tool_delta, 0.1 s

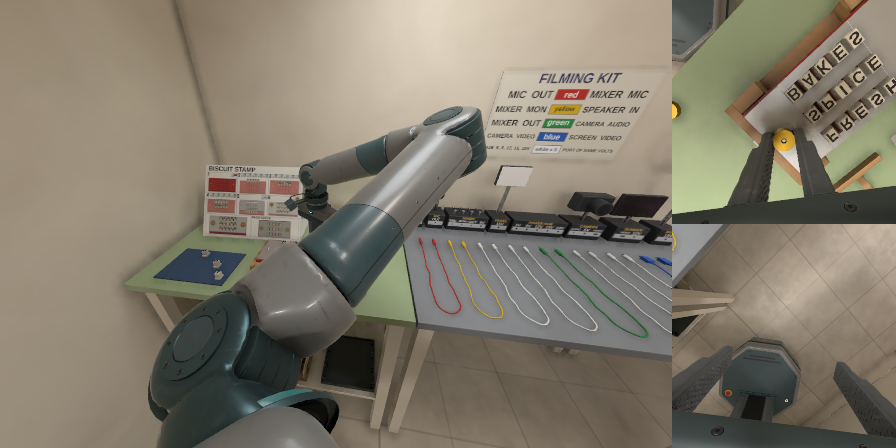R 445 275 56, 0 100 0, 50 0 -87, 128. L -58 456 594, 0 100 0, -73 0 68, 26. Base. Head 60 31. Camera 532, 0 51 86, 100 0 0

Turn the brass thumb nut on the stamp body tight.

R500500500500500500500 L500500500500500572474
